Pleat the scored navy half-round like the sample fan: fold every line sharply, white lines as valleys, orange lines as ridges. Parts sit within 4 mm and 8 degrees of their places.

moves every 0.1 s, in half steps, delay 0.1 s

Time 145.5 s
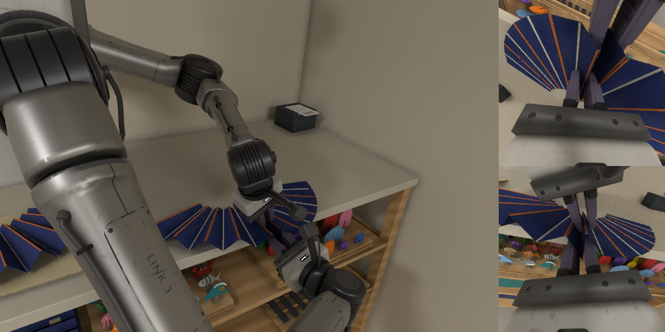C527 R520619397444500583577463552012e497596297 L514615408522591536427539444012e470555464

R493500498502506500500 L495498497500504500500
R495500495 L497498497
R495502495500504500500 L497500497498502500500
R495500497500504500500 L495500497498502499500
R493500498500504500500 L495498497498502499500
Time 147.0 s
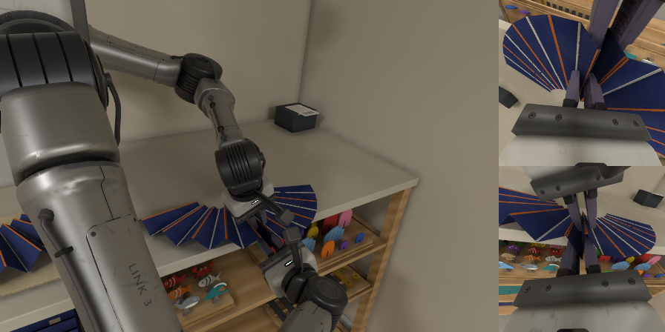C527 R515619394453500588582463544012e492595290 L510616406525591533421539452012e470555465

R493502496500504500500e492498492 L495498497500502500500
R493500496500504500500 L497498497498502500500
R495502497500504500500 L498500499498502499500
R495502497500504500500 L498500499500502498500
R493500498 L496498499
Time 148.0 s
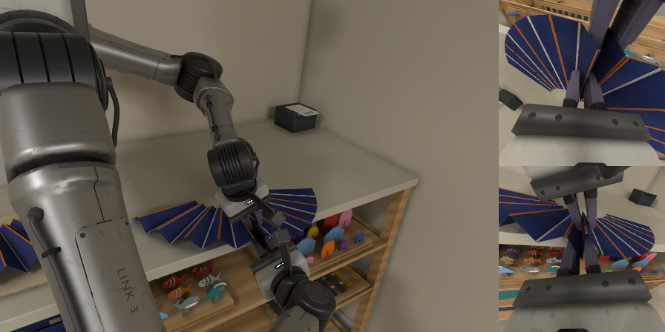C527 R512619393459500591584462538012e488594286 L508615405527591532418539458012e470554465

R496500499497502505500 L500498500491500513500
R500498502496502509500 L502500501488502526510
R502500501495500512500 L505502503487500532506
R502504501495500512500 L505504503485500532509e500502500
R502506501497500511497 L504504501485500532500
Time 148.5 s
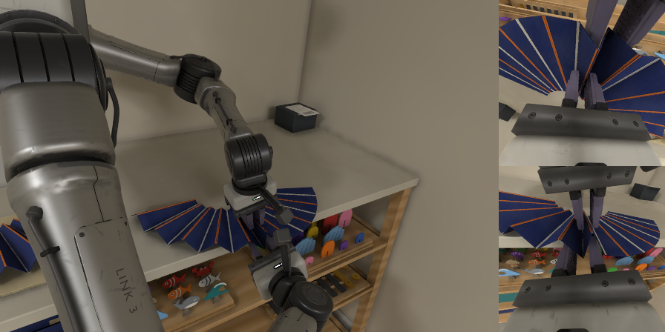C527 R511620393460501591587470539022e488594285 L508615405509597523413519455019e469555467

R502508501497500511510 L505502503487500530509
R502508500492500518505 L509498504492496518500
R500512500488500526514 L512492507497490505518
R500526500487500530500 L512484507500490500500
R500538502486498528522 L511478510502490500507
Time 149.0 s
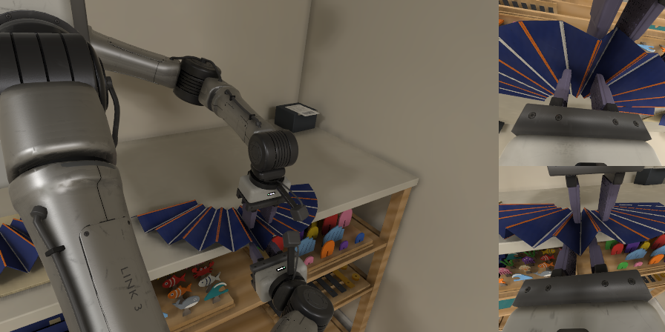C527 R512623393460500591591489540028e489594286 L510615406492599515413500451037e469556466

R513532511487490524500 L518480516500482500500
R532518521489480521515 L526486522500474500504
R542508527488476519500 L530492528500472500500
R542504527488476517500 L529496526500472500500
R539500523488474517500 L527502524500472500500
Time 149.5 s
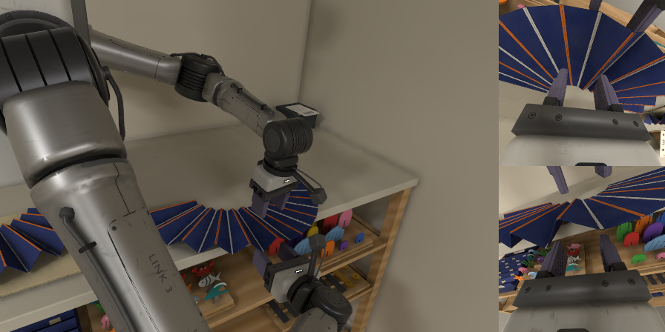C527 R519629397447500585584513553056e497596296 L517610412488598513425500434046e469554467

R534496520488476517500 L524506521500474500500
R522494515492486510500 L516504515500484500500
hold
L500500498
hold
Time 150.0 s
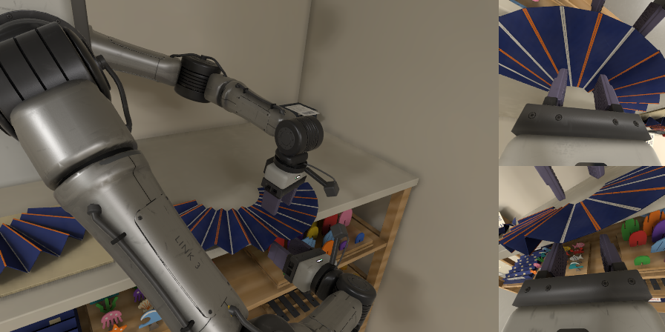C527 R524628401435500576574525563056e506595309 L521611415486598511436500423046e469555467

hold
hold
R501488496497502505500 L501520498501502498500
R502476493494504508497 L503538497501504498500
R502476493494504508500 L503540495
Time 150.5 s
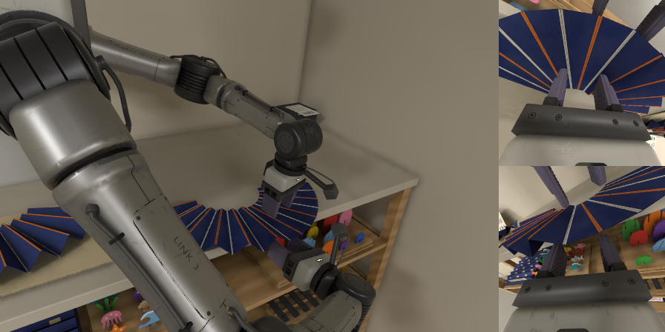C527 R525626401436500577574528561056e505595308 L521614415488599512435501424046e469556466

R501480498 L502530500
R502484501506500492496e506490492 L500516502
R503486503516500480489 L500504500500502500495
R504488501520500474500 L500502498
R500488502522500474490 L497504497500502500488
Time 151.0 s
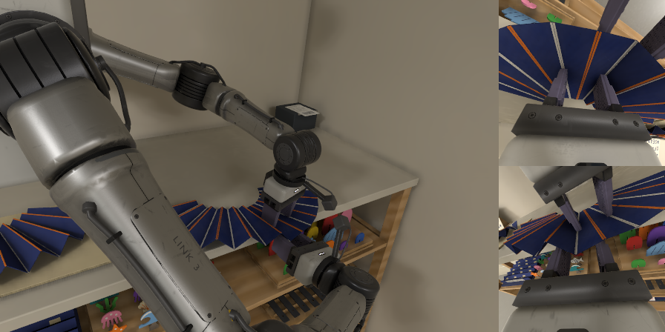C527 R525622400437501578577520561042e506593304 L522618415488599512434501425046e469559464

R498488500523500476500 L493506496500504500500
R496490499521500478491 L493508496502506500480
R493494498516498482500 L493504496508504492500
R493494498513498484491 L493502498516502484490e504484501
R493496498515500484500 L493500498520502481490
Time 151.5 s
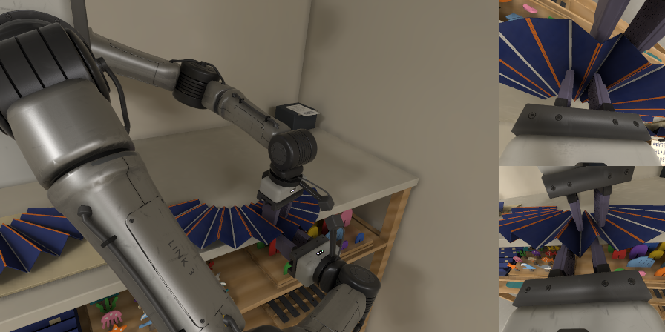C527 R525620400438500578578495562028e505594304 L520617413491599513430503429027e469558465

R493496498516498482490 L493500498520502481490
R493494498516498480490 L493500498520502481491
R495494497517498479490 L495498497519502479493
R493496496518500481491 L492496494519502479493
R493500496515502484492 L490496494518502481493
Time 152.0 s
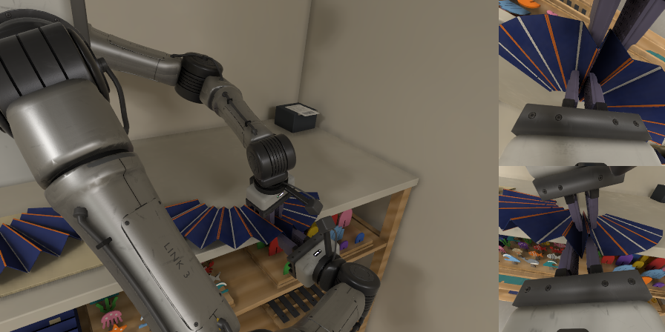C527 R525619399437500578574470560015e503595304 L518616411512594531430530436013e470554464

R493500496508502490493 L490498494511502487500
R495500497503504497493 L495498497503502495500
R495500497500504500493 L498498499500502500500
R495502497500504500500 L495500497498502500500
R495502495500504500500 L495500497498502500500
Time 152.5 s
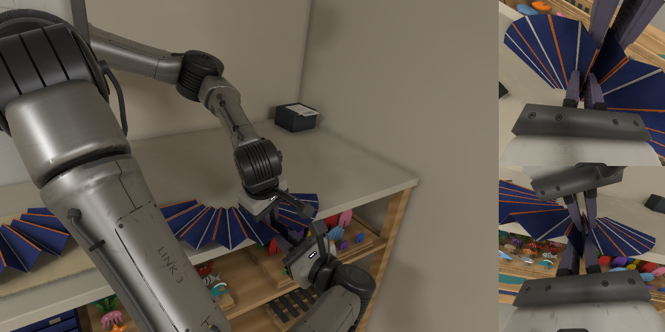C527 R523619399439500580574462556013e501596302 L516615409520591537430540440012e471552463

R495502495500504500500 L495500497500502500500
R495500495500504500500 L495498497500502500500
R495500495500504500500 L495498497500502500500
R495502495500504500500 L495500497498502500500
R495502495500504500500 L495500497498502500500
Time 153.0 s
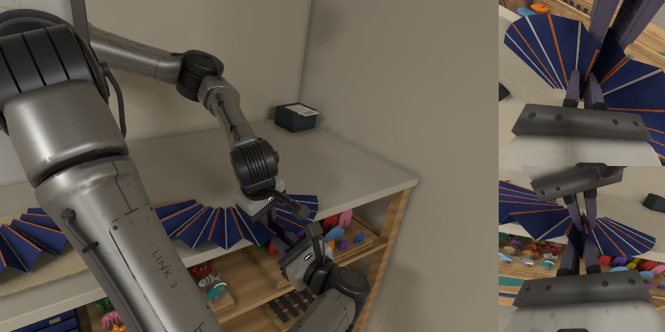C527 R521619397442500581575463554012e499596299 L515615409521591536428540443012e471552463

R495500495500504500500 L495500497500504498500
R495500495500506500500 L495500497
R493502496 L495500497500504500500
R493502498500504500500 L495500497
R493500498500504500500 L495498497498502500500
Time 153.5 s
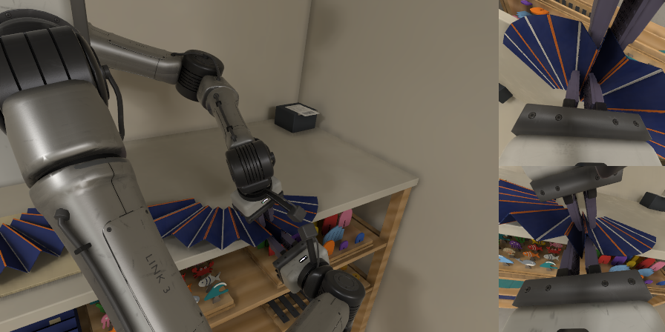C527 R520619396445500584578463551012e497595297 L513616408522591536426540445012e471552463

R493500496500504500500 L495498497498502499500
R493500496500506500500 L495500497498504499500
R493502496 L495500497
R493500496502504500500 L495500497500502500500
R495500495502504500500 L495500497500502500500
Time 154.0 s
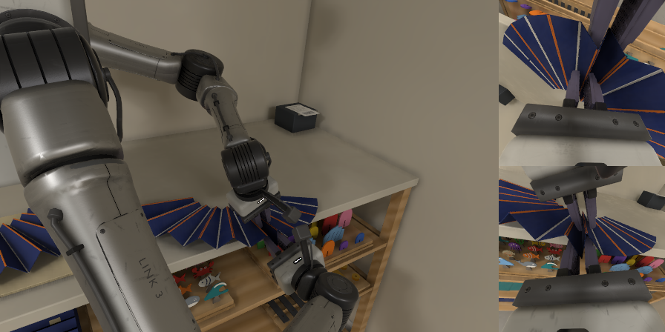C527 R518619395448500585579463548012e495595294 L512616407524591535424540448012e471552464

R493500496500506500500 L495498497498502499500
R493500496 L495500497498504499500
R493502496500504500500 L495500497
R493502496502504500500 L495500497500502500500
R493500496500504500500 L495500497498502500500
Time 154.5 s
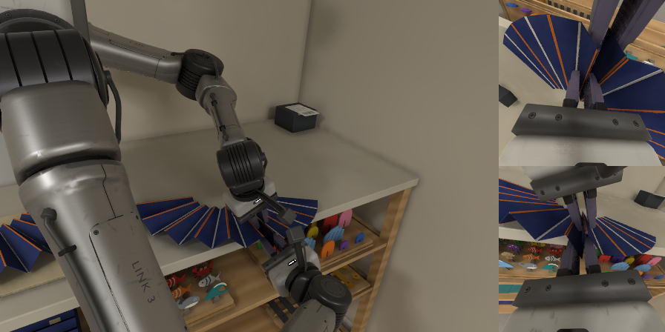C527 R516619394452500587581462545012e492595291 L511616406525591534422540451012e471552464

R493500496500504500500 L495498497498502500500
R493500498500504500500e497496488 L495500497500502498500
R493502498502504500500e495496489 L495500497500502498500
R493500498500504500500 L495500497498502500500
R493500498500504500500 L495500497498502500500
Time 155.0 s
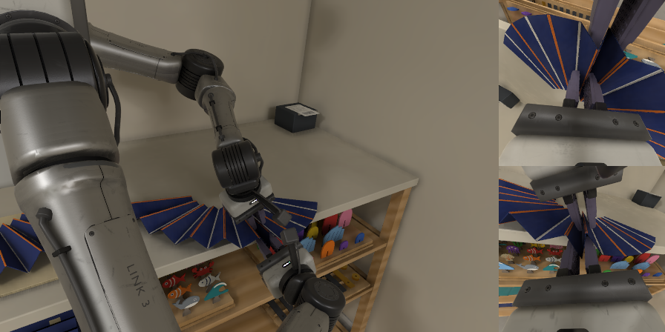C527 R514619394455500589583462542012e491594289 L509616406526591533421540454012e471552465

R493500498500504500500 L496500499498502500500
R493500498500504500500 L495500497500502500500
R493500498502504500500 L495500497500502498500
R493500498502504500500 L496500499500502498500
R495500497500504500500 L498498499498502500500
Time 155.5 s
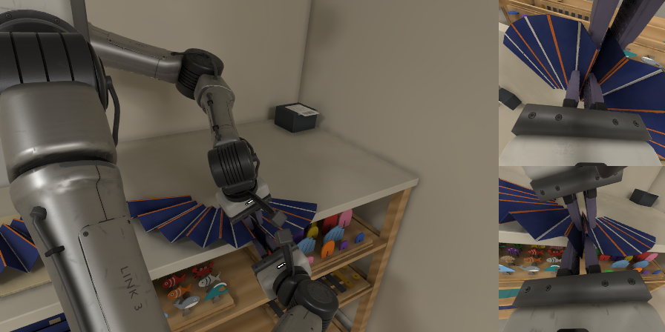C527 R512619393458500591584462539012e489594286 L508616405527591532419540457012e471552465

R495500497500504500510 L498498499498502500500
R495500497 L498500499
R493502498500504502500 L496500499498502500500
R496500499499502504500 L500500500493500512500e500496506
R500498502496502509500 L502502501488500528510
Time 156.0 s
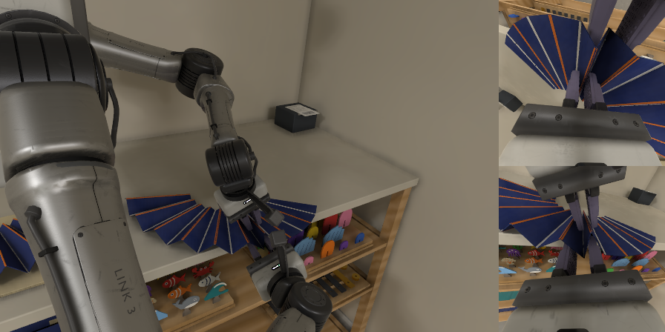C527 R511619392460500592585464537022e487593285 L507615405527592530418538458013e470552466

R504500501495500512500 L507502502485500532507
R502502501497500511500 L507504502485500532510
R500506502497500511500 L505504503487500532500
R502508501497500511505 L502502501487500530509
R502510500492500516500 L507498504492496518500
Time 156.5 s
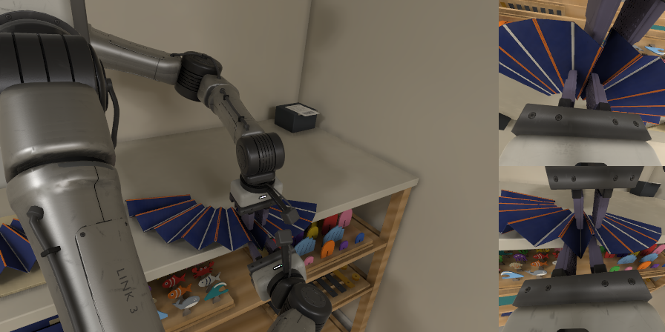C527 R511620392461500592589474538022e488593285 L508616405498598518411506455021e470554467

R500514500488500526514 L512492507498492507511
R500526500487500530500 L512484507500490500500
R502538501487498530519 L513478509500488500505
R515532511488490526500 L519480518500482500500
R532518521488480519510 L527486524502476500504
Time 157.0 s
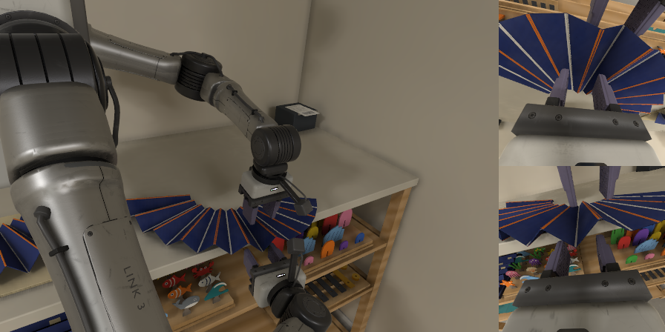C527 R512627393459500591591501541046e489594287 L511612407491599514415500447042e470553467

R542508527488474517500 L530492528502472500500
R542504527488474517500 L531496525500470498500
R539500525488474519500 L529502524500470500500
R535496524488476517500 L524506523500474500500
R522494515492486510500 L516504515500484500500
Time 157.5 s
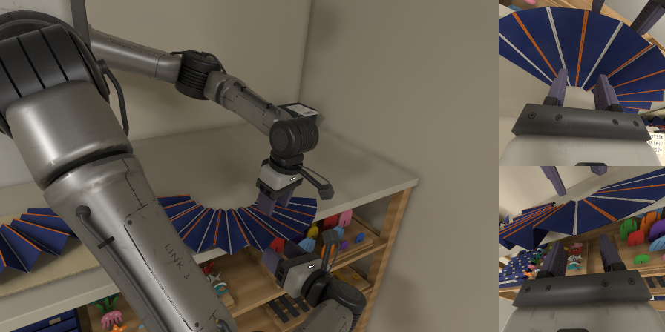C527 R522629399441500580579520558055e502596303 L519611414488598513431500428046e470553467

R507498504
hold
hold
hold
hold
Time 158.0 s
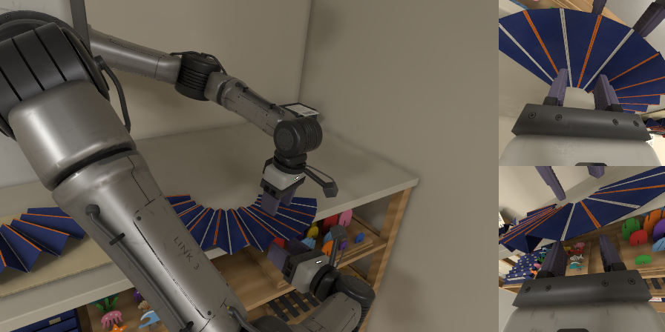C527 R524628401436500577574525562055e506595308 L521611415487598512436500423046e469553467

R499488496497502503500 L501518498500502498500e501502496
R498476492494504508497 L501536496500504500500
R498474492494502508500 L500538494498504500500
R500478498 L500530498
R501482504506500492497 L499516502
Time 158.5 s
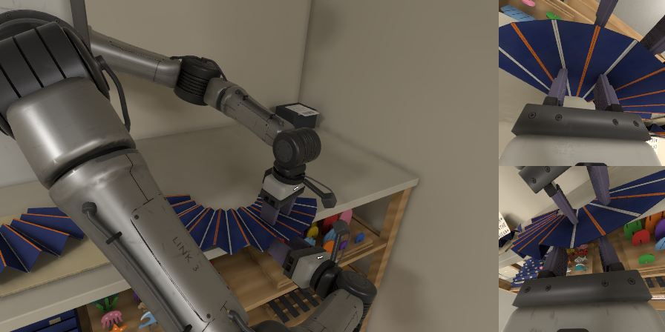C527 R524624399437500577574531560052e506593305 L521618414487599511434500425046e469556465

R503486503516502482489 L500504502502500500495
R504488501521500476500 L498502499502502500500
R500490500522498474491 L498506499500504500488
R498488500522500474500 L495508497500504500500
R496488499521500476490 L493506496502504500480
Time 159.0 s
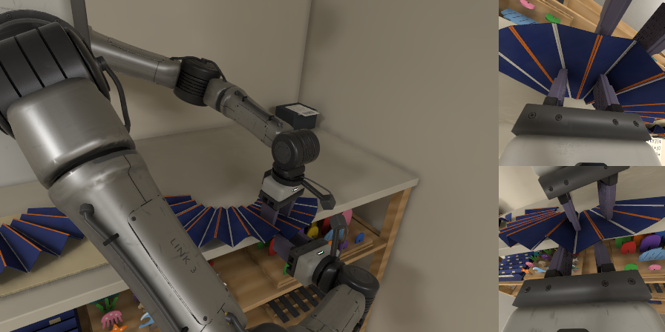C527 R525621400437501578578508562036e505593304 L521618414488599511432500426044e469556465

R493492498518498481500 L493504496508504492500
R493494498515498484492 L493504498516504484487
R493494498515498484500 L493500498520504481500
R493494498516498482490 L493502498520502481490
R495494497517498479490 L493500496520502481490
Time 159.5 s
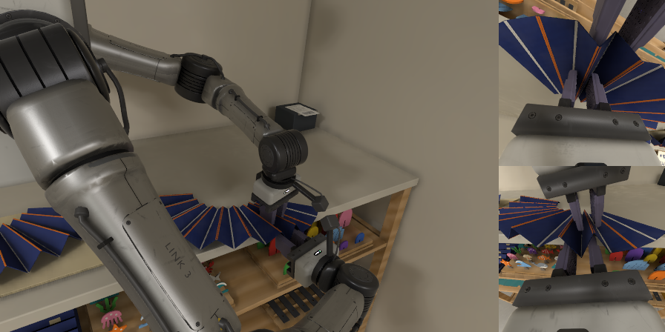C527 R524620400438501578577487562022e503595304 L519617412499598519429513431020e470554466

R493496498517498479490 L493498498519502479493
R493496498516500482491 L493496496519502479493e509480487
R493498496515502484493 L490496494518502481494
R493500496510502491493 L492498494512502489500
R493502496503504497493 L495500497503502497500
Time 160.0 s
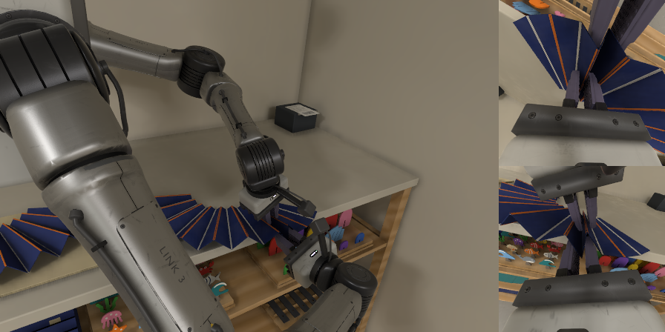C527 R523619399438501578573463558013e501596303 L516615410519591536431539439012e472550463

R495500497 L498500499500502500500
R495500497500504500500 L498500499500502500500
R495500497500504500500 L497500497500502500500
R495500495500504500500 L495500497498502500500
R493500496500504500500 L495500497498502500500
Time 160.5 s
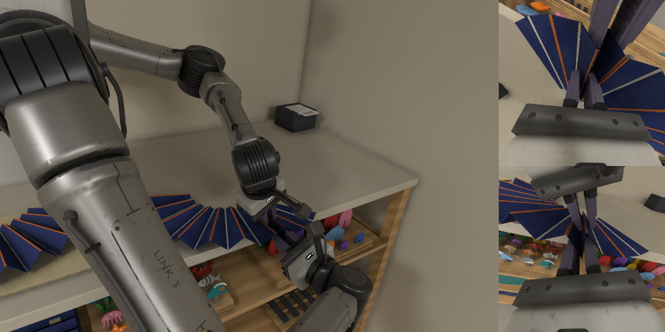C527 R522619398440500580574462555012e500596301 L515615409520591537429539441012e472550463

R495502495500504500500 L497500497500502498500
R495502495500504500500 L497500497500502498500
R493500496500504500500 L497500497500502500500
R493500498500504500500 L496500499500502500500
R493500498500504500500 L496500499500502500500
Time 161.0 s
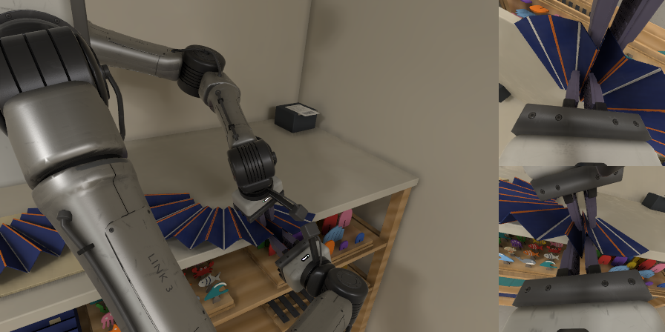C527 R520619397443501582576462553012e498596298 L514615408522591536427539444012e472550463

R493500496500506500500 L495500497500502500500
R493500496 L497500497500502498500
R493502496500504500500 L497500497498502499500
R493500496502506501500 L496500499498502500500
R493500496 L495500497500502500500
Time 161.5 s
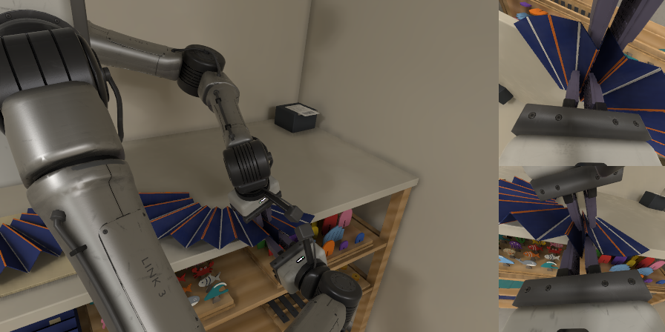C527 R519619396446501584578463550012e496596295 L512615407523591535425539447012e472549463

R493500496500504500500 L495500497500502498500
R493500496500504500500 L497500497498502499500
R493500496500506500500 L498500499498504499500
R493500496 L495500497
R493500496502504500500 L495500497500502500500
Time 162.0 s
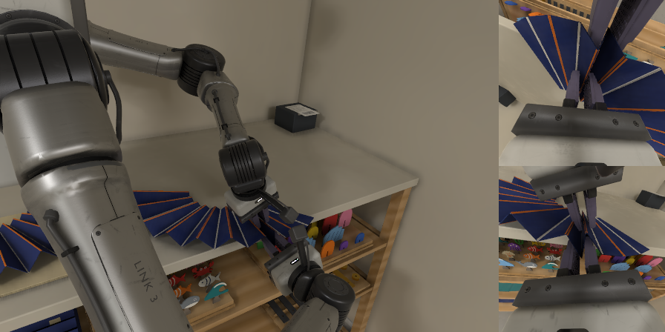C527 R517619395450501587580463547012e493595292 L511615407524591533423539450012e472549464

R493500498502504500500 L498500499500502500500
R493500498500504500500 L496500499500502500500
R493500496500504500500 L495500497500502498500
R493502496500506500500 L495500497500502498500
R493502496 L495500497498502500500
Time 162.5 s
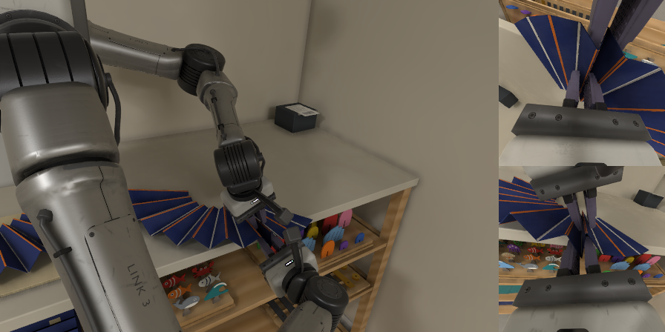C527 R515619394453501588582462544012e491595290 L510615406526591533421540453012e472549464

R493500498500504502500 L496500499498502500500
R493500498502504500500 L496498499500502498500
R493500498502504500500 L496498499500502498500
R493502496500504500500 L495500497498502500500
R493500498500504500500 L497500497498502500500
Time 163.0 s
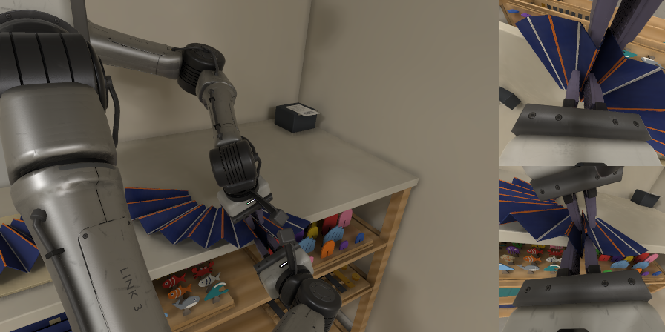C527 R513619393456500590583462541012e489595288 L508615405527591532420539456012e472549464

R495500497500504500500 L498500499498502499500
R493500498500504500500 L498500499500502498500
R493500498502504500500 L496500499500502500500
R493500498502504500510 L496498499500502500500
R495500497500504500500 L498500499
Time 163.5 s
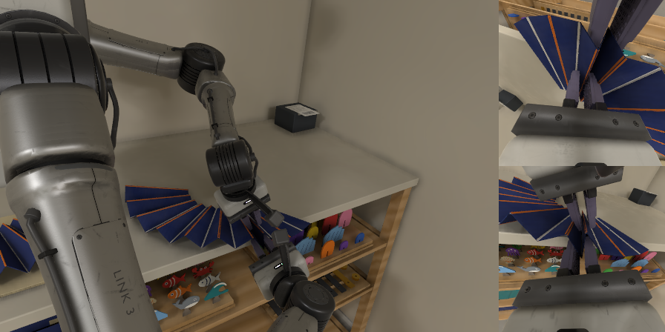C527 R512619392459500591585462538012e487595286 L507615405528591531418539458012e471549465

R495502497 L500500498496500501500
R498500499499502504500 L502500500493500512500
R498500500496502509500 L504500501488498526510
R502500501495500512500 L505502503485500532507
R502502501497500511500 L505504503485500532509
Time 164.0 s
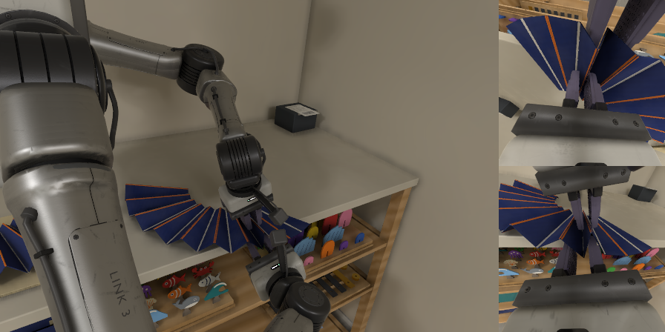C527 R511619392461501592587467537022e486594285 L507615405516595525413526457013e471549466

R502506501497500511500 L505504503487500532500
R502510500497500511505 L504502501487498530511
R502510500492500518500e511494501 L509498502492494518500
R500512500488500526515 L512494507498492507509
R500524500487500530500 L512484507500492500500
